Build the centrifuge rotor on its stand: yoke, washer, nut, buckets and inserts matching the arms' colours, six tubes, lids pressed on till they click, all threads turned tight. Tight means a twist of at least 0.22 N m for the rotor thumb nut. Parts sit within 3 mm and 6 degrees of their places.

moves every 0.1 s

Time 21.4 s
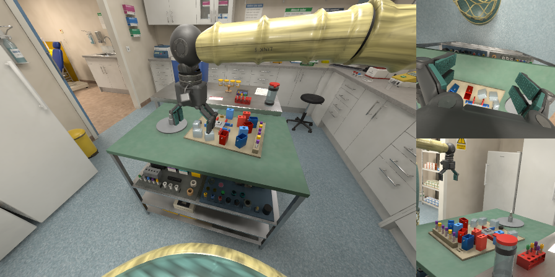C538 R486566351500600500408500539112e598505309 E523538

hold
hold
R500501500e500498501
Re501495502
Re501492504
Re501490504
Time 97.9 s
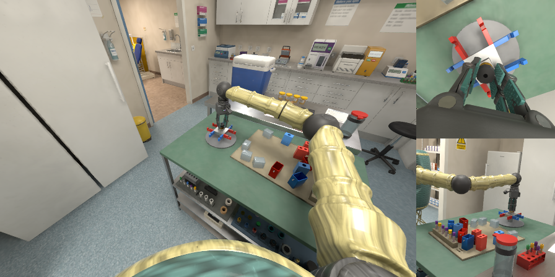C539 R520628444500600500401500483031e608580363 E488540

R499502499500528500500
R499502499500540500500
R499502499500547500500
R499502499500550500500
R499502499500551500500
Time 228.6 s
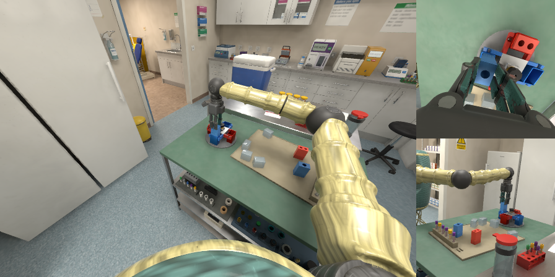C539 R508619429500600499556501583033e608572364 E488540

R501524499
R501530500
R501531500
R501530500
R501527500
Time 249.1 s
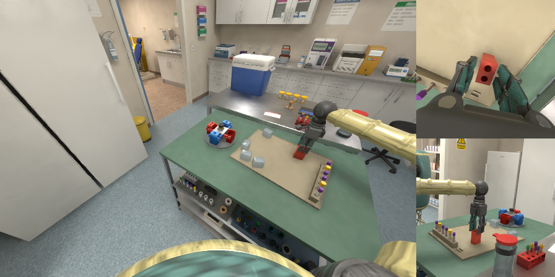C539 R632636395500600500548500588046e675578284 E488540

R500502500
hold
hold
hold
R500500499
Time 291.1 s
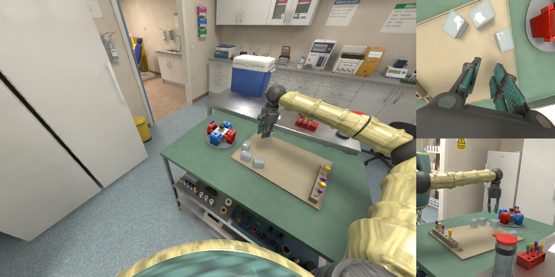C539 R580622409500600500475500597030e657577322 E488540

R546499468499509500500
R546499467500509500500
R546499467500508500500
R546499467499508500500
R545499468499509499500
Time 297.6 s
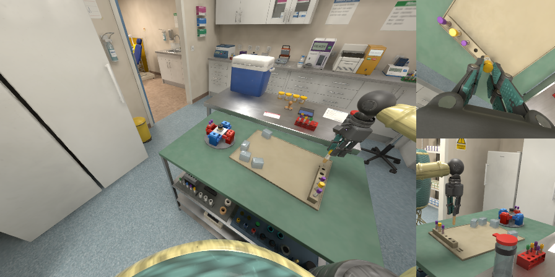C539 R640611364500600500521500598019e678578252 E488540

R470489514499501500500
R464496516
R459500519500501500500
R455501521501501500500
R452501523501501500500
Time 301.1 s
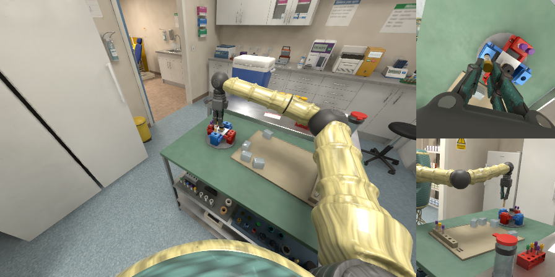C539 R512612427500600500532500595019e611574362 E488540

hold
hold
hold
hold
hold
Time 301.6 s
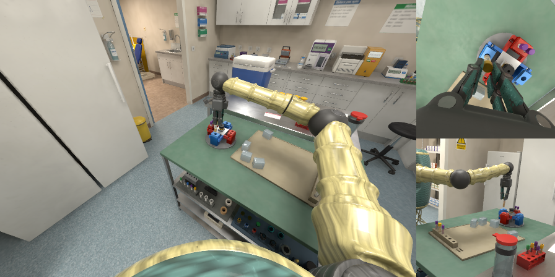C539 R512612427500600500532500595019e611574362 E488540

R500500500
R501500500
Re500503500
hold
hold
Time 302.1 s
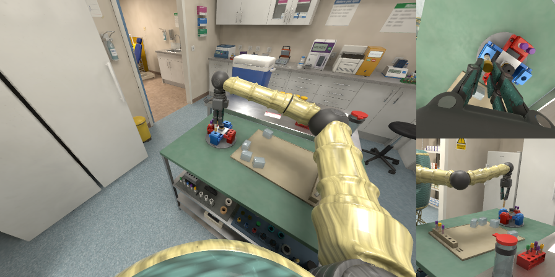C539 R512611427500600500532500595019e611574362 E488540

R499505499501500499500
R500512499
R501515499500500499500
R500513500
R499515499
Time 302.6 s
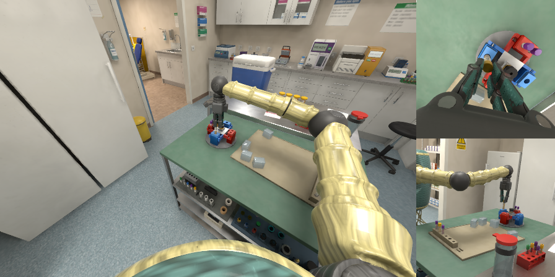C539 R512617427501600500532500595019e611576362 E488540

R499519499
R500521499
R500519500e501512499
R500514500
R500511499
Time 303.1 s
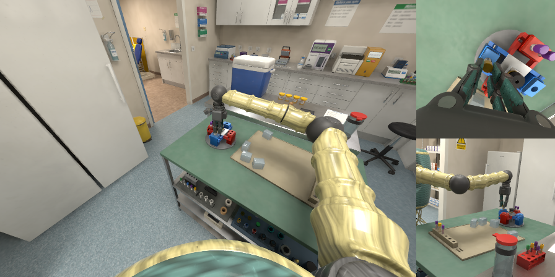C539 R512628427501600500532500595019e612582361 E488540

R499506499
hold
hold
R500503500500500500500
hold
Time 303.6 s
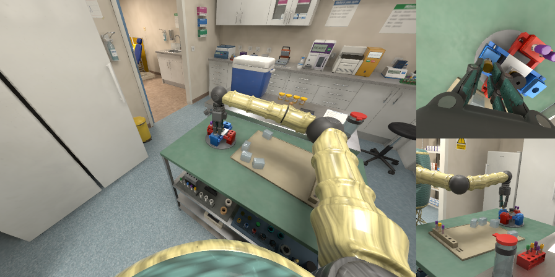C539 R512629427501600501532499595019e612583361 E488540

R500502500
R500501500
R500501500500500500510
R500501500500500500509
hold
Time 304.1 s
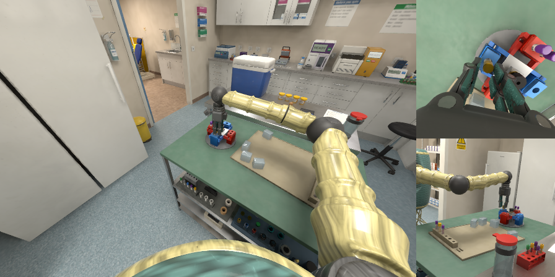C539 R513629427501600500532499595028e612583361 E488540

hold
R499495500
R499489500
R499485499
R500485499
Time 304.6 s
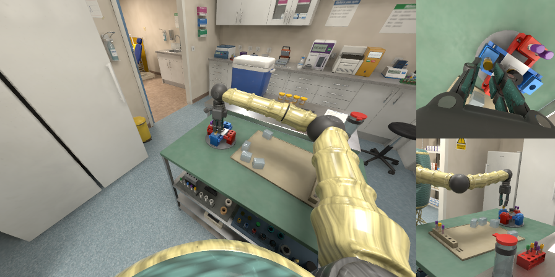C539 R512625427501600500532499595028e612581361 E488540

R502488498
R505494496500501500500
R509499493
R513500489500501500500
R517500486500502500500
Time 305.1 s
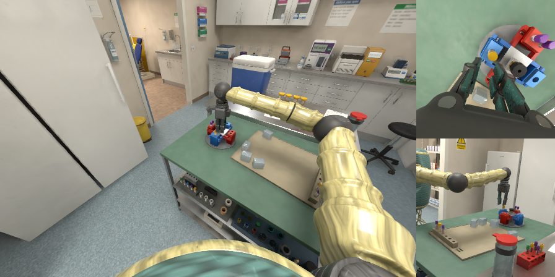C539 R517623423501600501534499594028e616579359 E488540

R521499483500502500500e523503486
R526499479499503500500e526505483
R530499476499503500500
R534499473500503500500
R538500469500504500500
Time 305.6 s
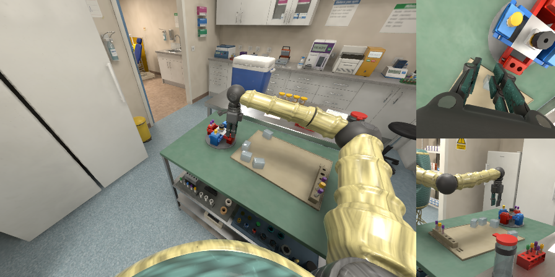C539 R533622411501600501539499592028e632580349 E488540

R541499468499504500500
R543499467499504500500e540501462
R543499466499504500500e538503460
R544499465499505500500
R544499465499505500500
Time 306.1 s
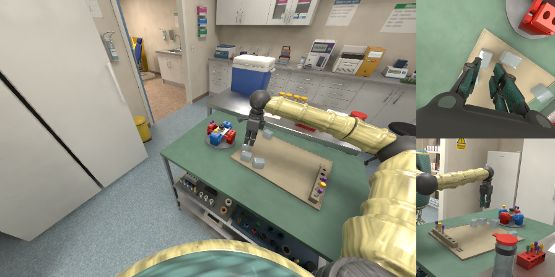C539 R557622393500600501547499589028e653580328 E488540

R543499465499504500500
R543499466499504499500
R544499466500505499500
R544499466500505500500
R544499465499504500500
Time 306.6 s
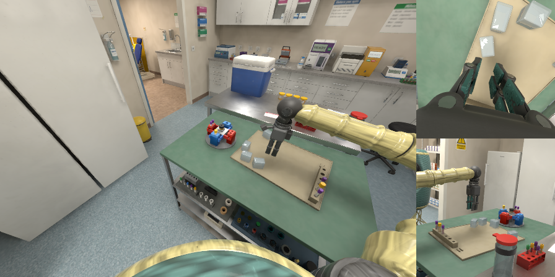C539 R580622374500600501554499584028e670578300 E488540

R543499466499504500500
R543499466499504500500
R543499466499504500500
R544499466500504500500
R542501466500504500500e509497438
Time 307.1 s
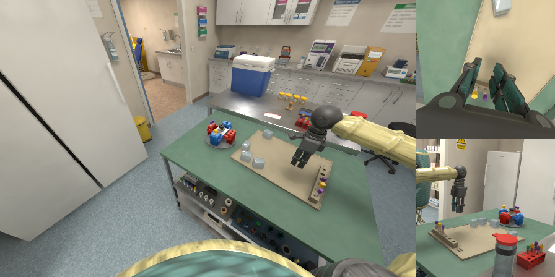C539 R604622356500600501560499580028e680577267 E488540

R540504468499504499500e506495442
R536507470499504499500
R533509474499504500500
R529510478500503500500
R524511480500502500500
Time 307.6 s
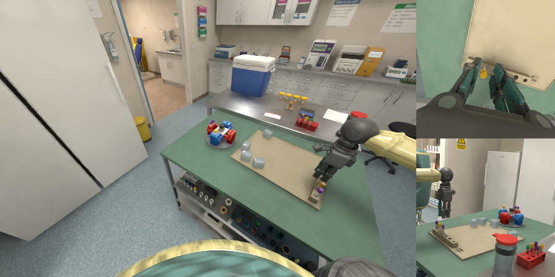C539 R622627342500600500565500576028e682575240 E488540

R519511484500502499500
R515511487500502499500
R511509491
R508506494
R504504496
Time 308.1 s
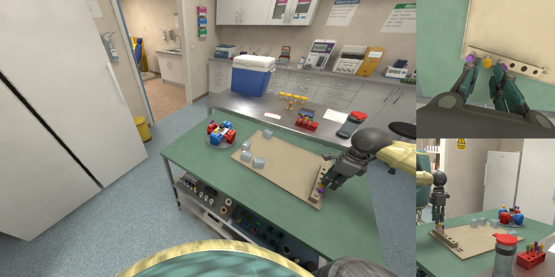C539 R629631337500600501566499575028e681575228 E488540

hold
hold
hold
R500506500
R501513499
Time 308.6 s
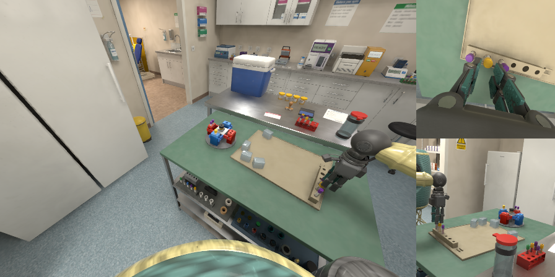C539 R630634336500600500566500575028e681575228 E488540

R501515499499501500500e500497501
R500514499e500496502
R499508500500500500500
R499502500
hold
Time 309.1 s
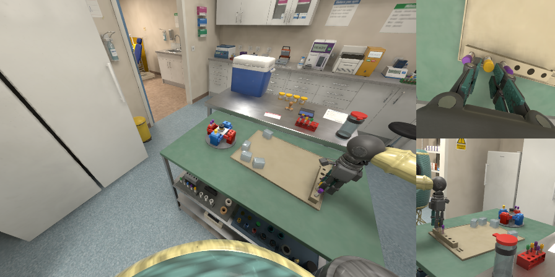C539 R630638336500600500567500574028e680574228 E488540

hold
R499500500500500500485
hold
hold
hold
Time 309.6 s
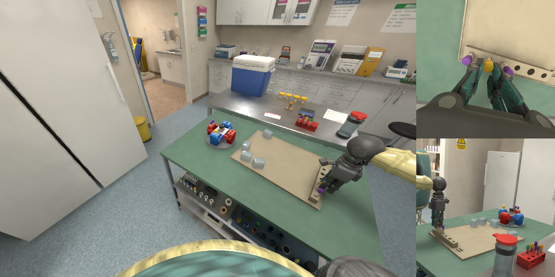C539 R630639336500600500567500574019e680574228 E488540

hold
R500499500500500500493
R500495500500500500504
R499489500
R498479500
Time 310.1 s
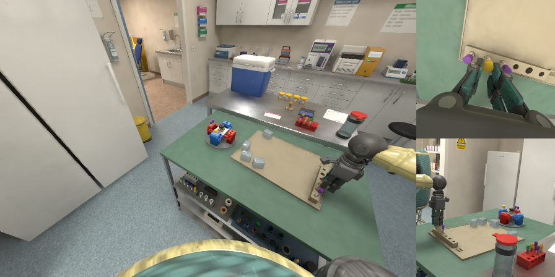C539 R630635336500600500567500574019e680574228 E488540

R498467501
R497458504
R494455508e502500515
R490458512e503500523
R486465516500501500500e502500531
